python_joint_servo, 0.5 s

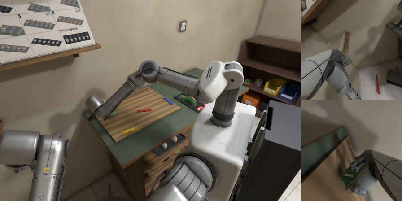R joints 103 21 -114 76 77 -90 84, 742 -115 56, -23 -57 -79, 93 -37 0, 35, tips 14 24 134, 26 77 135, 7 75 135, -11 47 60. L joints 28 79 9 130 78 -97 45, 521 430 249, 0 0 -100, -100 0 0, 104, tips 9 10 133, 25 -112 135, 7 -113 135, -11 -113 131. Torso joints 588. Base. Camera -2 511 761, 46 -69 -56, -84 -54 -3
right.servo_j([1.789, 0.366, -1.988, 1.320, 1.336, -1.572, 1.469])
right.gripper.move(0.035)
right.move_thumb(0.014, 0.024, 0.134)
right.move_index(0.026, 0.077, 0.135)
right.move_middle(0.007, 0.075, 0.135)
right.move_ring(-0.011, 0.047, 0.060)
left.servo_j([0.485, 1.387, 0.155, 2.261, 1.367, -1.698, 0.777])
left.gripper.move(0.104)
left.move_thumb(0.009, 0.010, 0.133)
left.move_index(0.025, -0.112, 0.135)
left.move_middle(0.007, -0.113, 0.135)
left.move_ring(-0.011, -0.113, 0.131)
torso.move(0.588)
base.move(0.000, 0.000, 0.000)

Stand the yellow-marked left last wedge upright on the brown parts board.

right.servo_j([1.769, 0.356, -1.992, 1.309, 1.324, -1.568, 1.488])
right.gripper.move(0.020)
right.move_thumb(0.015, 0.052, 0.126)
right.move_index(0.024, 0.061, 0.131)
right.move_middle(0.006, 0.062, 0.130)
